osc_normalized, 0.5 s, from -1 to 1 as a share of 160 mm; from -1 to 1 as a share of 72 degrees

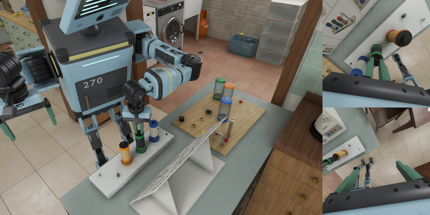R 391 -331 1183, 0 0 -100, 0 -100 0, 110. L 402 22 977, 0 0 -100, -65 -76 0, 14. Base. Camera 1023 -263 1650, -65 42 -63, 56 83 -2

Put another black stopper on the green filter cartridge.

[0.000, 0.000, 0.000, 0.000, 0.000, 0.000, -1.00, -0.001, 0.000, 0.026, 0.000, 0.003, 0.000, 0.45, 0.000, 0.000, 0.000]
